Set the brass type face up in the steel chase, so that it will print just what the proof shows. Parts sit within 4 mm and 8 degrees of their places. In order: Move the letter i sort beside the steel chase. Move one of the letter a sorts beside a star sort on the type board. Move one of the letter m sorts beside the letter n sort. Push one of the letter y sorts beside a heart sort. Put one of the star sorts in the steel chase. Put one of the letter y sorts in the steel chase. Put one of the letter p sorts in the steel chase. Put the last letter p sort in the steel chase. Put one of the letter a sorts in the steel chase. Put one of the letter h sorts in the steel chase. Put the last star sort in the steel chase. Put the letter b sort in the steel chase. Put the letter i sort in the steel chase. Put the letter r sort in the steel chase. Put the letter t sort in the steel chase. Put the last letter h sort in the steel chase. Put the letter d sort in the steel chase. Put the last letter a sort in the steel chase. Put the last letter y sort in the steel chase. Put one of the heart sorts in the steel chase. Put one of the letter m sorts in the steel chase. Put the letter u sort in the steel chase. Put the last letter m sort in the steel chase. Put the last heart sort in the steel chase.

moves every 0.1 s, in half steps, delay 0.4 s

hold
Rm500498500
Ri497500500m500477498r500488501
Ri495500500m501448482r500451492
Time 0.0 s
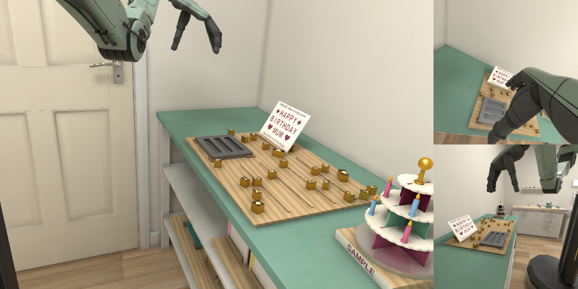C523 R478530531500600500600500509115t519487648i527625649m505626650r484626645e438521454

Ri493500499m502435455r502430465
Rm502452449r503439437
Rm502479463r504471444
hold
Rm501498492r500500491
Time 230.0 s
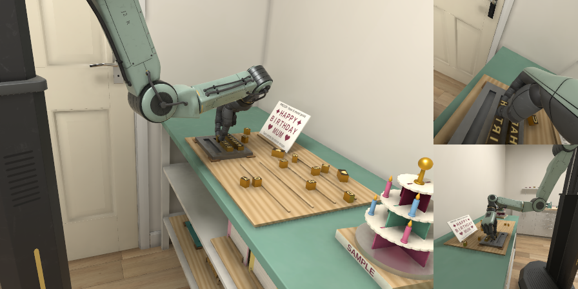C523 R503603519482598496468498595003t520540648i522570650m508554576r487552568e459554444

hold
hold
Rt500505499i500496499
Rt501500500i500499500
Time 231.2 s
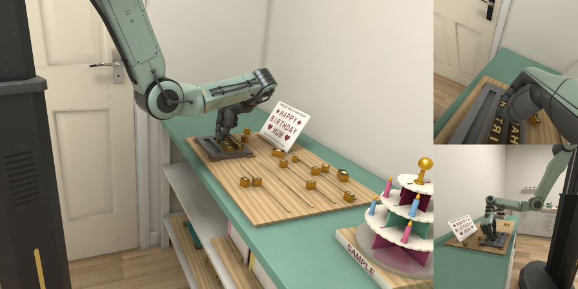C523 R504603519476597494468498595006t521537648i522572650m508554576r487552568e462553446

Rt499500500m500500506r500499506
Rm500498506r500499506
R501498498m500501508r500499506
Rr500498505
hold
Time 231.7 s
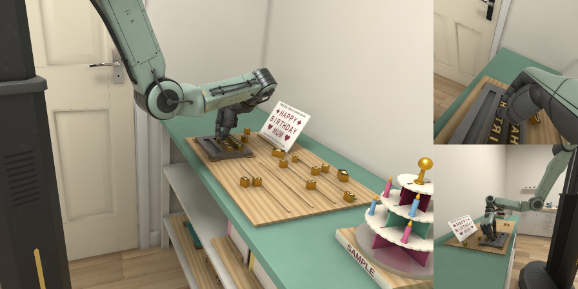C523 R504603519476597494468498595008t521537648i521575650m508552580r487550573e462553446

Rm500500502
hold
R500494500
R500482500
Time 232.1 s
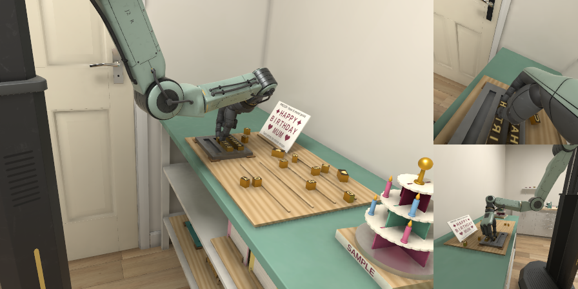C523 R504603519476597494468498595008t520537648i521575650m508552588r487548579e462553446

R508470493500508500500
R521462477500524500500m499500501
R537466457501540498500t499497500i499504500
R552478442500556496500t499495500i499505500
R557490436500564496500r500500501
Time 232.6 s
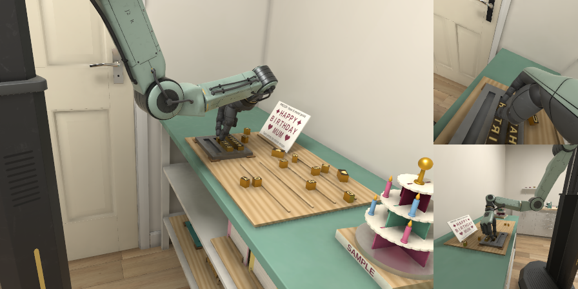C523 R505599518476597495471498596008t520537648i521575650m508552589r487548579e462553445

R560496435500566496500
R560498435498566495500
R560500435496566494500i500501500
R562502436496568494500
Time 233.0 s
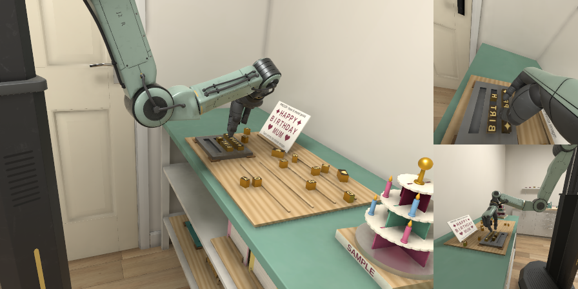C523 R515594507478597505510497599014t519533648i520579650m508552590r487548579e455556436

R560502435496568494500
R559502437494566493500
R559502437494566495500
R561502437493566497500
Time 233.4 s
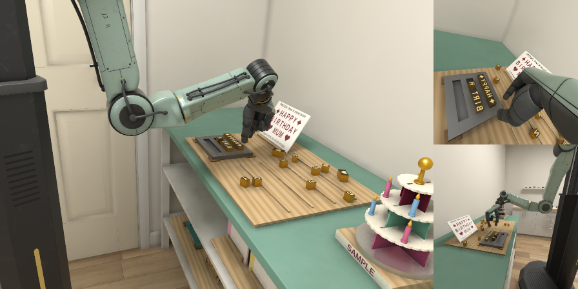C523 R529593494485598513557498582015t519532648i520580650m508552590r487548580e446558430

R561502437493566497500
R560502439493568497500
R560502439493568497500
R562500440493566497500
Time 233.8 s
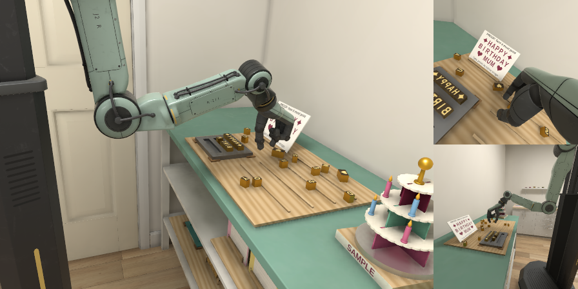C523 R543594480495599515590498544015t519532648i520580650m508552590r487548580e441559428

R562502440492566499500
R564502441491568500500
R562500440490568502500
R562500440492568503500
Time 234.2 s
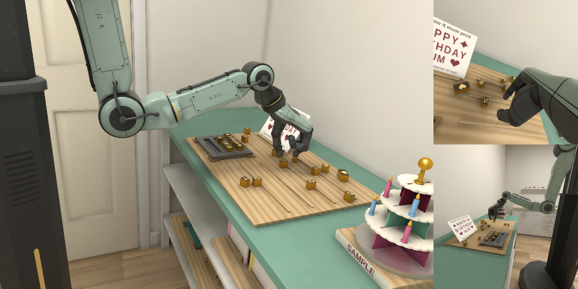C523 R557594466503599511600498494015t519532648i520580650m508552590r487548580e445558430

R564502441493568501500
R561504442492564503500
R560506446494560504500
R555508450494556504500
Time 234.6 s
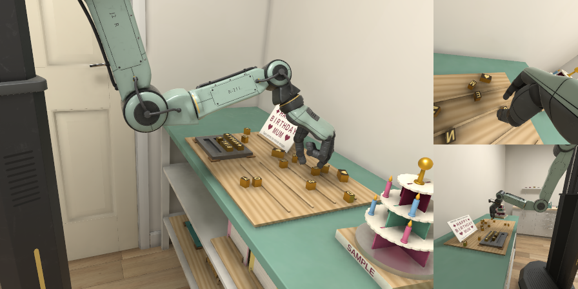C523 R571594452505600505584498446015t519532648i520580650m508552590r487548580e460555435

R546512457496548505500
R533516466497536503500
R518518480497522501500
R509514491
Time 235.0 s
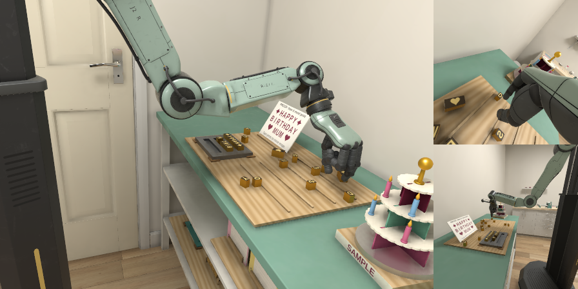C523 R584596440504600499550497414015t519532648i520580650m508552590r487548580e480546440

R503508499500502500500
hold
hold
R500500500
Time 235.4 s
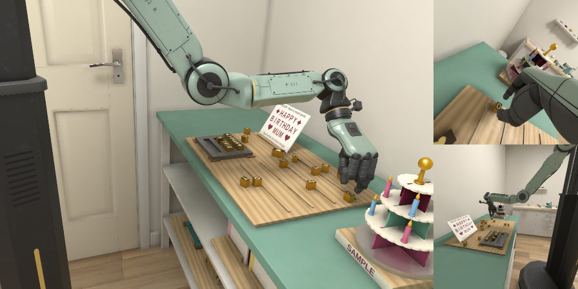C523 R589599435502600497534497406015t519532648i520580650m508552590r487548580e490540441

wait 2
R499508502
R501516503
R501522503
R502522501t500501500i500498500
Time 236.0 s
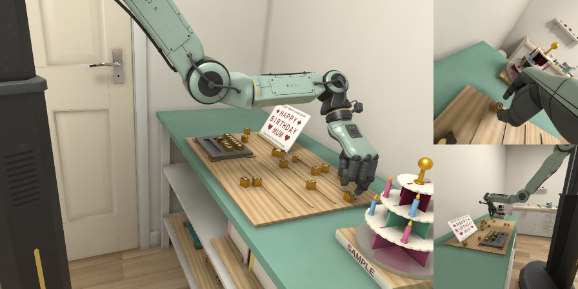C523 R589600435502600498533497406015t519532648i520580650m508552590r487548580e490539441

R500518500499500497500t500504500i500494500
R500508500
R500504500t500504500i500494500
Rt500504500i501494500
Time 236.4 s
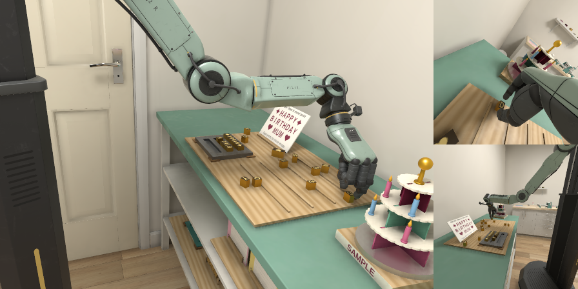C523 R589604435501600497533497406015t519532648i520580650m508552590r487548580e491539441

Rt500499500i500498499
Rt501503499i501495498m500500499r500500499
Rt501508498i501492497m501500496r500500496
Rt501511497i501491497
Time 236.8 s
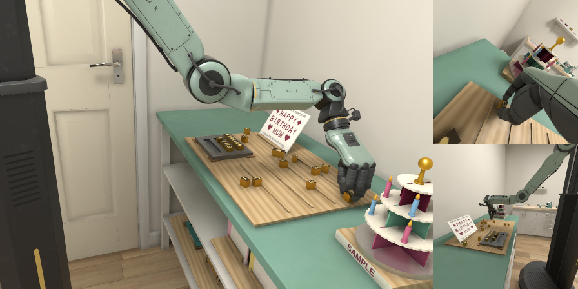C523 R589606435503600497533496406009t519535648i521575651m508552589r487548580e491539441

R500498500m500500496r500500496
R498490499m500500496r500500497
R498478499i501491498m500500496r500500497
R496462500500502500500m500500496r500500497
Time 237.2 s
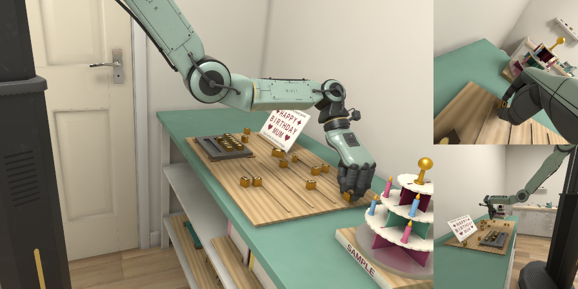C523 R589606435503600497533496406008t519536648i521572650m508552587r487549578e491539441

R488450501499508502500m500500496r500501497
R465458500499524502500
R438474496500540500500m500500496r500501497
R423492496502548501500
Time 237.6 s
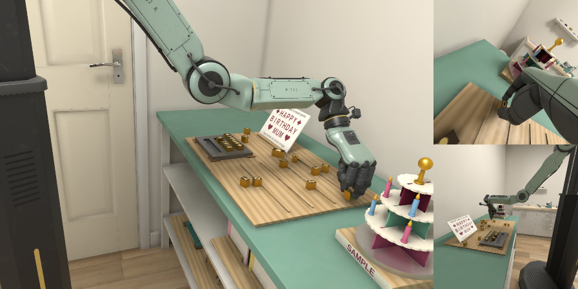C523 R589602435503600497533496406007t519537648i521573650m508552582r487549574e490540441

R423508496501550503500m500501497r500501497
R440528497498540504500
R461542498499524502500
R481538498499512502500t502509498r500501499
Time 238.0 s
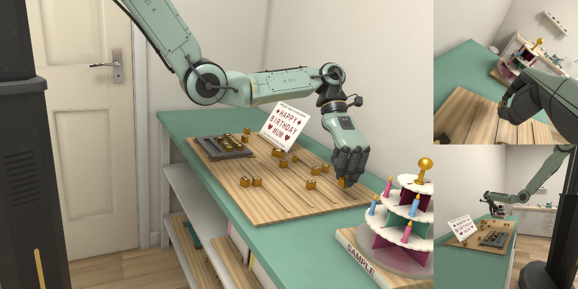C523 R579595435502600497512497401007t519537648i521573650m508553578r487550570e486542442

R494528499
R497516501
R500506500
hold
